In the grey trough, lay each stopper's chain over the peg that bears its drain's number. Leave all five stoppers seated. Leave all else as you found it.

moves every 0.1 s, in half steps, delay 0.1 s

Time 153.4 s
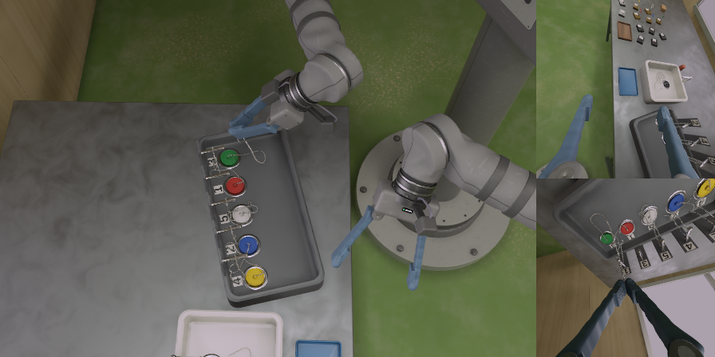C565 R479768404430572499493491401000e517731487 L544770332469576443405479523124e639730333

R423488454
R440498442
R464502431
R491504422
R511514426
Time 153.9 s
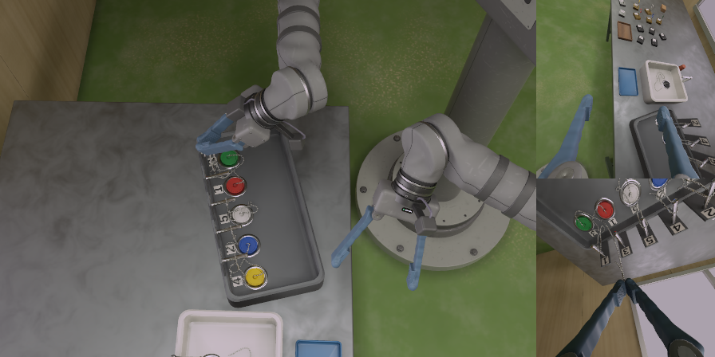C565 R467767392431572499492491401000e525728474 L544770332469576443405479523124e639730333

R520540448
R521568475
R518586498
R516586505
R511572505
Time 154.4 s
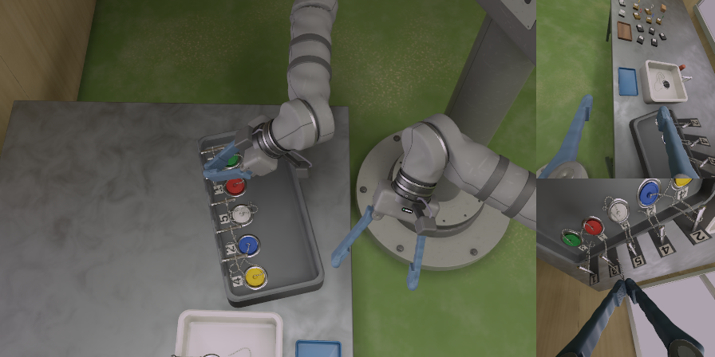C565 R471778386430571499492491401000e530732469 L544770332469576443405479523124e639730333

R508554503500498500514
R504530501
R503514499500500500500
hold
hold
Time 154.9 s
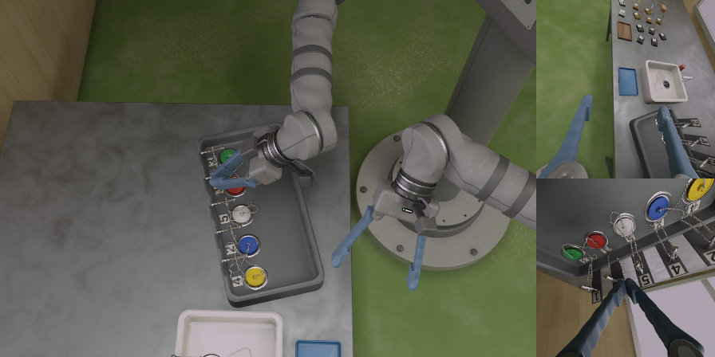C565 R472787386430571498493491401003e530738470 L544770332469576443405479523124e639730333

hold
R500500500
hold
hold
hold
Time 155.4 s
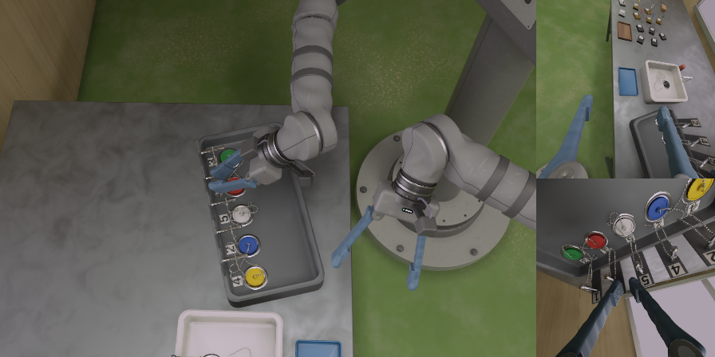C565 R472787386430571499493491401014e530738470 L544770332469576443405479523124e639730333

hold
hold
R509488504
R522472507500500500540
R542452513500500500540e480484520
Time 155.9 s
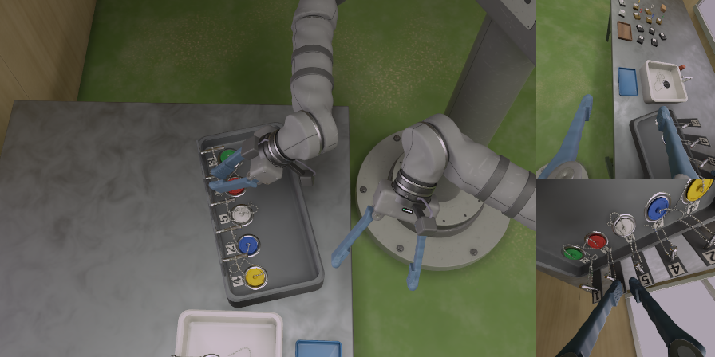C565 R474785386430571498493491401014e529738471 L544770332469576443405479523124e639730333

R559440522500500500540e476482525
R577442532500500500540e476486530
R585448542500500500540
R588458548500502500540
R585464549503502499540
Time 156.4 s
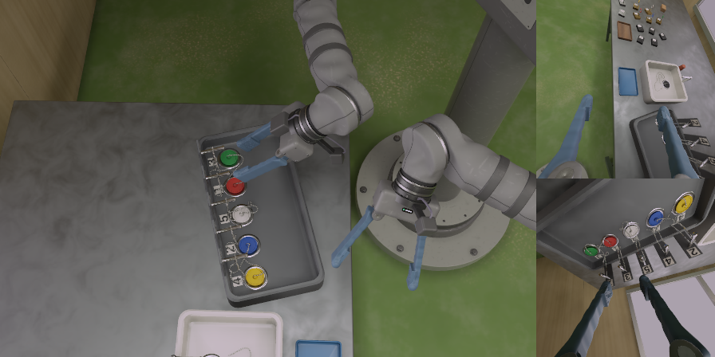C565 R490773394429571497494490401054e523736478 L544770332469576443405479523124e639730333

R569474541503502499540
R551480529503502499540
R528490519501502498540
R513496509501502498532
hold
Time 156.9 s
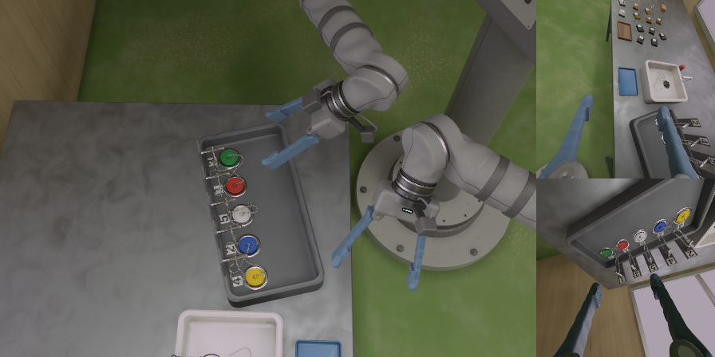C565 R500769400429571497493490401094e521733480 L544770332469576443405479523124e639730333

hold
hold
hold
hold
hold
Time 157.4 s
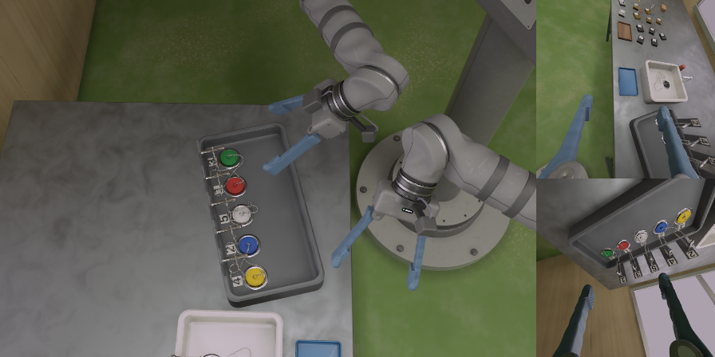C565 R500769400430571498493490401124e521733480 L544770332469576443405479523124e639730333

hold
hold
hold
hold
hold
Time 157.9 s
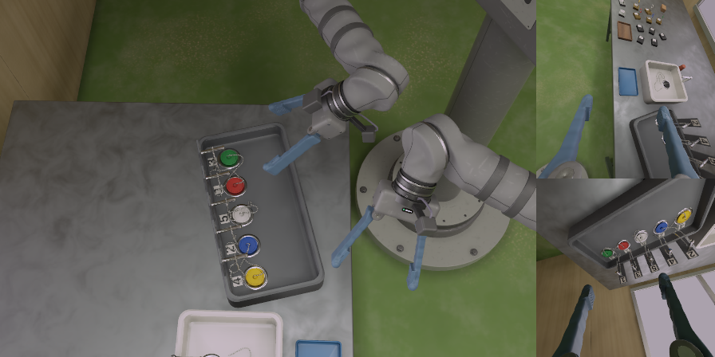C565 R500769400430571498493490401124e521733480 L544770332469576443405479523124e639730333

done
